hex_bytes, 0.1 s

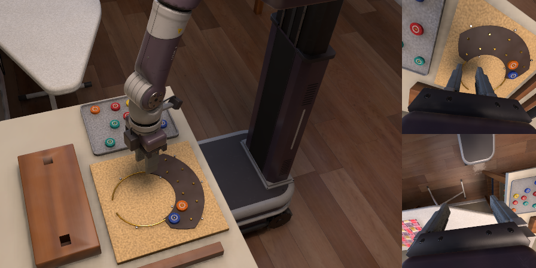R -108 690 1176, 0 100 0, 36 0 -93, 94. L -66 856 662, 0 100 -1, 59 -1 -81, 32. Base. Camera 924, 5 75 66, 100 -7 0

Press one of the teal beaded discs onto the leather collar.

8008008008008008000008156E3806800800800A7E800800800
